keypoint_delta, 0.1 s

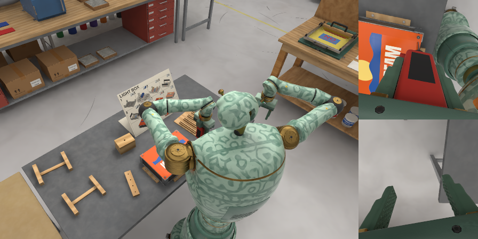R 502 995 987, 0 100 -1, -86 0 51, 66. L 182 1072 909, 0 100 0, 68 0 -73, 42. Base. Camera 1305, 4 73 68, 100 -5 0

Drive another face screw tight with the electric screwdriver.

R500500500 L506507507492500507506500492 B500500500
